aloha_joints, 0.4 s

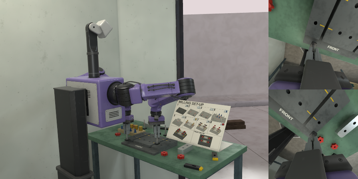R joints 101 50 61 127 -74 -83 46, 380 -161 115, 0 -1 -100, 81 -59 1, 9. L joints 108 29 52 125 -75 -67 121, 347 85 93, 0 1 -100, 17 -99 -1, 9. Torso joints 826. Base. Camera -748 -1185 613, 67 73 -13, 73 -68 -4
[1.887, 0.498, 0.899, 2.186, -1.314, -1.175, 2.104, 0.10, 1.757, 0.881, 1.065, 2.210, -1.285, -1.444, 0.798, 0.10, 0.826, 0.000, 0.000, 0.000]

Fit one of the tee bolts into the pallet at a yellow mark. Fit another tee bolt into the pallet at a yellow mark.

[1.828, 0.402, 0.888, 2.109, -1.353, -1.120, 2.264, 0.00, 1.661, 0.678, 1.044, 2.195, -1.416, -1.362, 1.073, 0.00, 0.826, 0.000, 0.000, 0.000]
